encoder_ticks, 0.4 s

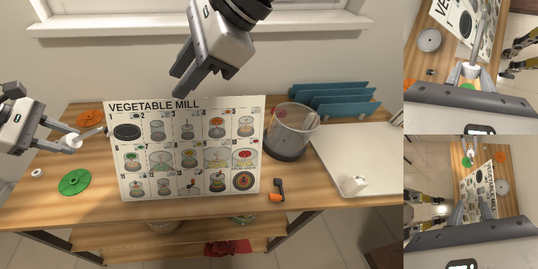R joints 119 35 -97 115 -67 54 -22, 382 16 1189, 16 55 -82, 96 11 26, 34. L joints 60 79 -67 103 114 -61 103, 429 294 1005, 19 -58 -79, -98 -5 -21, 39. Torso joints 478. Base. Head -3 48. Camera 118 -4 1350, 67 -4 -74, -6 -100 0
3407,2450,943,3359,1282,2664,1801,34,2729,2947,1281,3226,3346,1355,3219,39,478,0,0,2048,2010,2591

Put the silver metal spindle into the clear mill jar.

3392,2411,948,3337,1261,2604,1808,34,2763,2881,1291,3278,3475,1369,3244,29,478,0,0,2048,2011,2590
